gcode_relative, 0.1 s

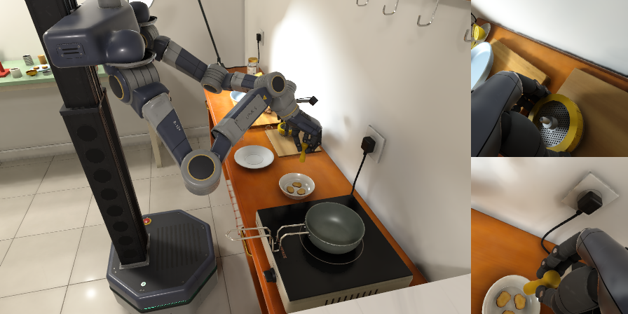R 542 -273 162, 0 0 -100, 97 -26 0, 5, tips 15 34 124, 24 55 125, 6 54 125, -10 43 56, -22 42 51. L 612 53 40, 0 1 -100, -40 -91 -1, 74, tips 14 -6 125, 21 -95 127, 4 -94 125, -12 -91 121, -28 -93 108. Base. Camera 195 -991 688, 15 80 -58, 98 -20 -2

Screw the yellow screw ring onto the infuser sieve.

T1 G91 G1 X0.0 Y0.0 Z0.0 A0.0 B0.0 C0.0 S0.0
T2 G91 G1 X0.1 Y0.1 Z-1.1 A-0.1 B-0.1 C-5.0 S58.7
